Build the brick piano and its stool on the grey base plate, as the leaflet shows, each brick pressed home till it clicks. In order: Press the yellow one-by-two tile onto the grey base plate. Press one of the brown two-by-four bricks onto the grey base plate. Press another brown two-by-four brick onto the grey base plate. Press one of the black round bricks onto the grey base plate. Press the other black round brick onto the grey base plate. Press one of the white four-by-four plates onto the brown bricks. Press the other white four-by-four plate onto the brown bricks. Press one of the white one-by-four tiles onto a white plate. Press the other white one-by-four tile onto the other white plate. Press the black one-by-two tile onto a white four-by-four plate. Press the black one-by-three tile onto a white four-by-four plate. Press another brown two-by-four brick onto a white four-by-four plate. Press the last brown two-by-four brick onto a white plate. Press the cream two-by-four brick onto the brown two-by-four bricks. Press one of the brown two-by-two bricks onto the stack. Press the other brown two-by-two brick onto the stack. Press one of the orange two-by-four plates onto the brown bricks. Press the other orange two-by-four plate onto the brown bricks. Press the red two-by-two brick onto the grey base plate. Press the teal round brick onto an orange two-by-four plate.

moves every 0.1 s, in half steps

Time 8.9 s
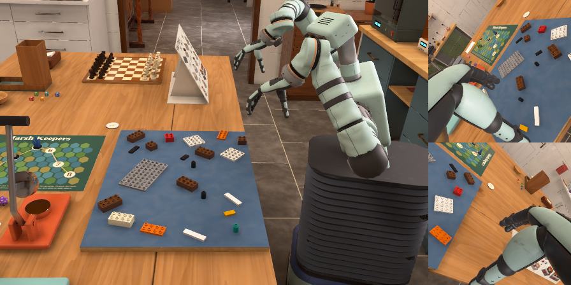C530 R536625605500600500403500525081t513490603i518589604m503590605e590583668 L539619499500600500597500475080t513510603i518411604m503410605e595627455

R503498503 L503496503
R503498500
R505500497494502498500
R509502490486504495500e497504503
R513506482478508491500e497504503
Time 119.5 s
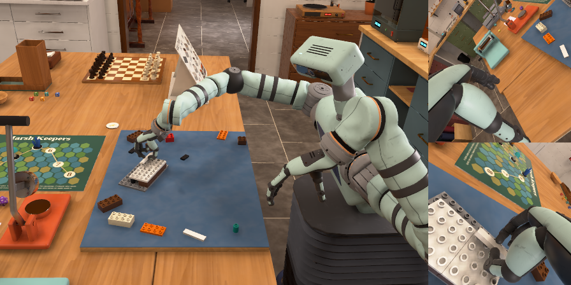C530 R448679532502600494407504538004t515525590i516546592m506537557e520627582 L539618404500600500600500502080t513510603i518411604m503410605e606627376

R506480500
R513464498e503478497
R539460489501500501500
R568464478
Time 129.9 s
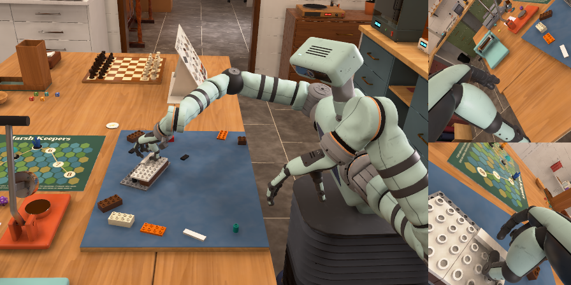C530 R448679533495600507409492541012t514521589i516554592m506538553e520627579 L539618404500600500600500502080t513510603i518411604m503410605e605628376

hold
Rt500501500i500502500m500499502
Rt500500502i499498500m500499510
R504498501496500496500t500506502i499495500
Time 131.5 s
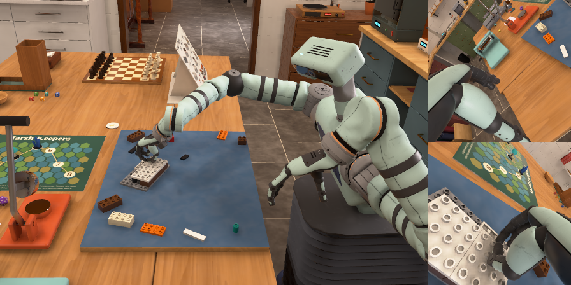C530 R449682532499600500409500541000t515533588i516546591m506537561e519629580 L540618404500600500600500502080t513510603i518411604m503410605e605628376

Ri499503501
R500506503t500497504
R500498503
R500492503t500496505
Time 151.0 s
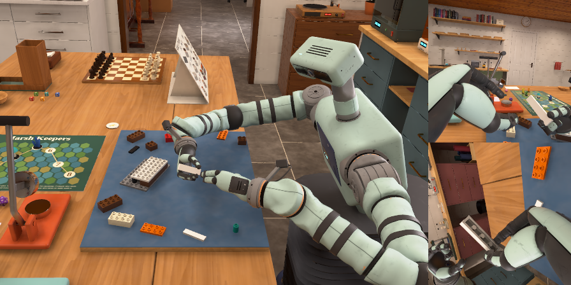C530 R490648468549467420472582449005t513526604i513549606m505538553e520659573 L499637446452542577585545528018t513482604i512440605m505464562e595649375

R501496501499500499500 L479510532518502510500
L495500514506502505500
L504496504
hold
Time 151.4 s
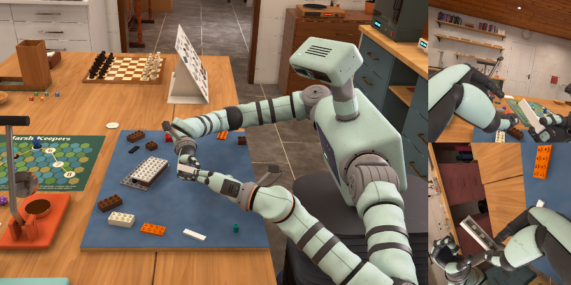C530 R490647468549466420473582449005t513526604i513549606m505538553e520660573 L496638450451533581583547530018t513482604i512440605m505464562e590659377

R503498503 L499498504
L486506522498500496500
L477512541495500493500
L473512545494500495500
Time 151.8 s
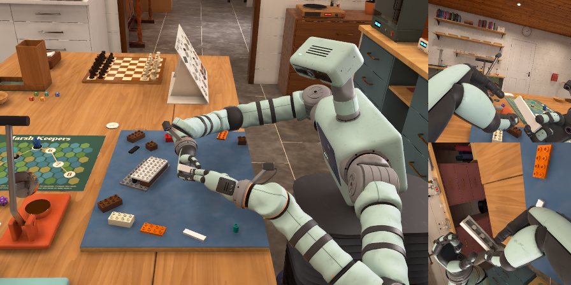C530 R490648468549466420473582449005t513526604i513549606m505538553e521660573 L492640455452536580584546530018t513482604i512440605m505464562e583660379

L476512542496500496500
L484510536497500497500
L488508529
L490506523
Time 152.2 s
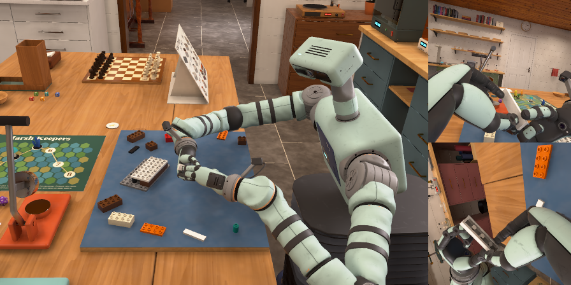C530 R490648468549466420473582449005t513527604i513549606m505538553e521660573 L488643463453538579585544529018t513482604i512440605m505464562e573665383

L494504516
Rt500509497i502489496 L496500510t499500500
hold
Rt499498502i500500501m500498510 L502498504
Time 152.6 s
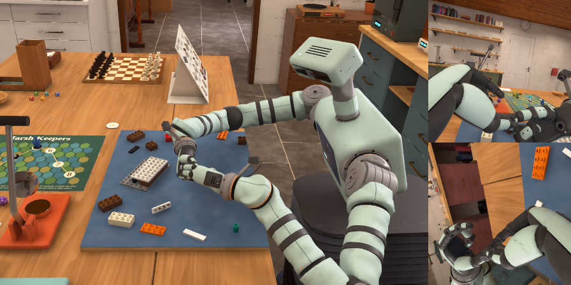C530 R490648468549466420473582449000t514531603i514546605m505538553e521660574 L486644464453539579585544529018t513482604i512440605m505464562e571666384

Rt499501501i500497500
Rt499502501i500496500
Rt500505500 Lt499496500i500505500
Rt500506500
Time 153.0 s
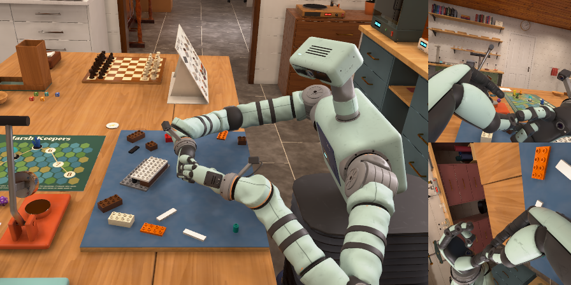C530 R490648468549466420473582449000t513530605i513547606m505536562e521660574 L487644464453539580585544528017t513482604i512440605m505464562e571666384

Rt500507500i501495499 Lt500496500i500505500
Rt500505498i501493498 Lt500496500i500505500
R503496503t500511496i502487496m500500498 L503496503500500500500i500505500
Rt501515494i503483494m500500497 Lt500496500i500505500
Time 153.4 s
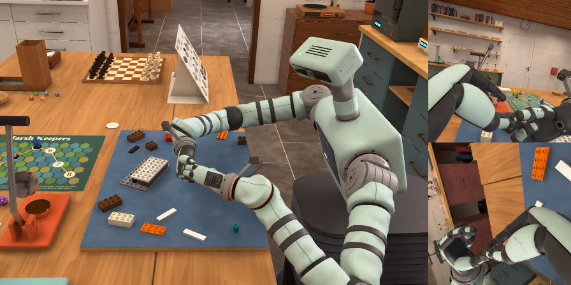C530 R489648469549466420473582449000t513531605i513547606m505536562e521660574 L487644464454539580585544528012t513480604i513447606m505464562e571665384

Rt501517494i503482493 Lt500495500i501506500
Rm500500497 Lt500495500i501506500
Rm500500497 Lt501499500i501506500
Li501506500
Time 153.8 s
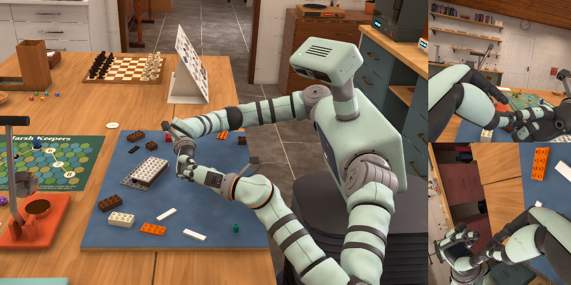C530 R489648469549466420473582449000t513532605i517544606m505536558e521660574 L487644464454539580585544528008t512479605i514453606m505464562e571665384

Rm500500497 Lt500495499i500502499
Lt501491498i501505497m500500499
Rm500500497 Lt501498500i500501500m500499500
Lt501494499i500502500
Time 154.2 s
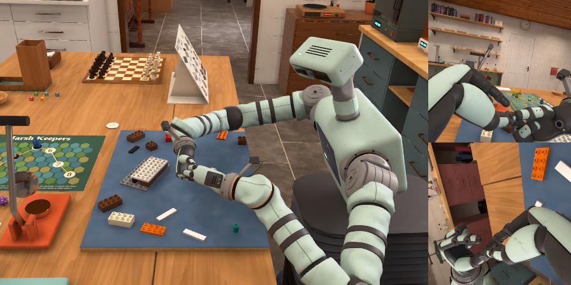C530 R489648469549466420473582449000t513532605i517544606m505536555e521660574 L487644464454539580585544528005t512479605i514458604m505464562e571665384

Rm500501498 Lt502490498i501505498m500500499
Lt502485496i502511495m500500497
Rm500501499
Lm500500497
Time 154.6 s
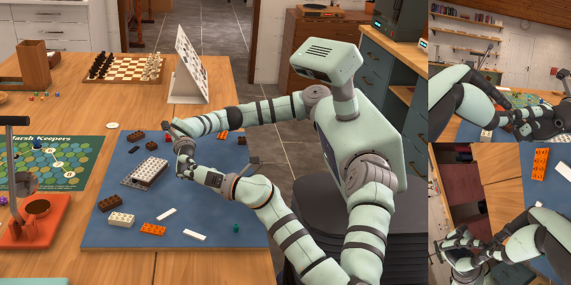C530 R489648469549466420473582449000t513532605i517543606m505537553e521660574 L487644465454539580585544528000t512477604i516466601m505463560e571665384

Li500501500m500500497
Li500501500
Lt500499500i498490504m500500505
Lt501495500i499492503m500500505
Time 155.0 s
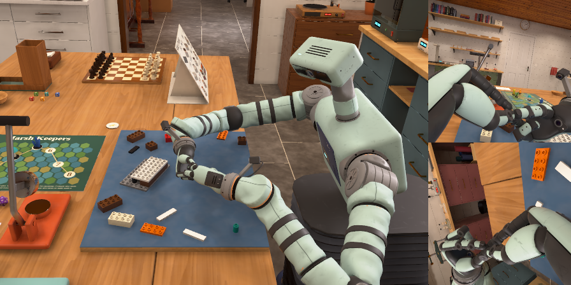C530 R489648469549466420473582449000t513532605i517543606m505538553e521660574 L487644465454539580585544528000t512477604i515465602m505463558e571665384

Rt501515495 Lt501492499i499497501m500500503
Rt501511496i499489496m500500501 L505492491t501493499i499498501
Rt500501498i498499498m500499505 L513486477t501499499i499489501m500500501
Rt500492499i497510500m500499507 L522478463t501503499i498481501
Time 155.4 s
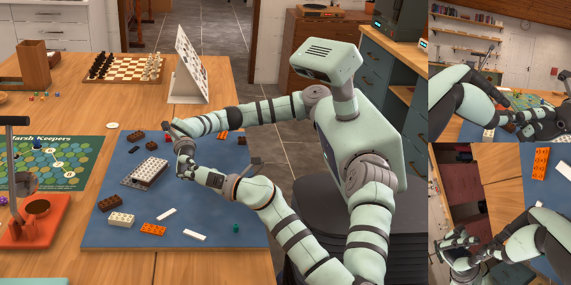C530 R490648469549466420473582449000t513534604i515542605m505537554e521660574 L488643462454539580585544528002t512475604i514458605m505463561e574663382

Rt500489500i498515501m500501506 L529474456t500507500i498482500
R498494511i497515501m500500505 L530474454i499488500
R490492523i499507499 L530474457
R491494519m500500501e501506501 L520480475t500501500
